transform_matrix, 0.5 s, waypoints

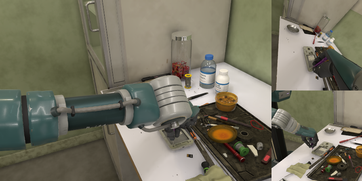R 613 -346 56, 6 12 -99, 67 73 13, 0, tips 15 39 124, 24 56 126, 6 51 125, -10 41 61, -21 40 55. Camera 398 -757 447, 26 83 -49, 94 -33 -8
matrix: -0.738 0.673 0.055 0.613 0.673 0.729 0.123 -0.346 0.043 0.128 -0.991 0.056; gripper: 0.000; thumb: 0.015 0.039 0.124; index: 0.024 0.056 0.126; middle: 0.006 0.051 0.125; ring: -0.010 0.041 0.061; little: -0.021 0.040 0.055

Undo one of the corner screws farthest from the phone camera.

matrix: -0.927 0.376 0.010 0.614 0.374 0.917 0.138 -0.345 0.043 0.132 -0.990 0.053; thumb: 0.015 0.042 0.123; index: 0.024 0.053 0.125; middle: 0.006 0.050 0.124; little: -0.021 0.040 0.056
